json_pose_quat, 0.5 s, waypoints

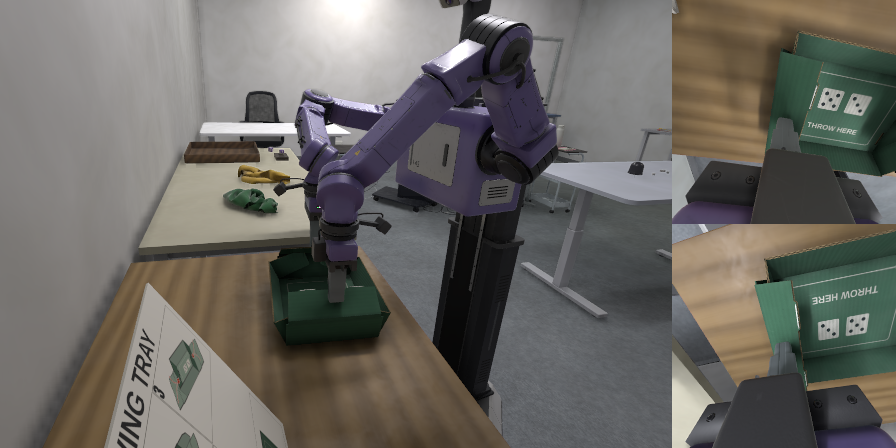R 466 30 102, 1 0 -100, 22 98 0, 0. L 516 268 102, 0 1 -100, -22 -98 -1, 0. Base. Camera 789 846 495, -39 -85 -36, -91 40 4
{"right": {"position": [0.466, 0.030, 0.102], "rotation": [0.005, 0.109, 0.994, -0.002], "gripper": 0.000}, "left": {"position": [0.516, 0.268, 0.102], "rotation": [0.003, -0.994, 0.108, -0.001], "gripper": 0.000}, "base": [0.000, 0.000, 0.000]}

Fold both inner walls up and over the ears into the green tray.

{"right": {"position": [0.472, 0.044, 0.082], "rotation": [0.003, 0.108, 0.994, -0.004]}, "left": {"position": [0.517, 0.257, 0.082], "rotation": [0.005, -0.994, 0.108, 0.000]}}
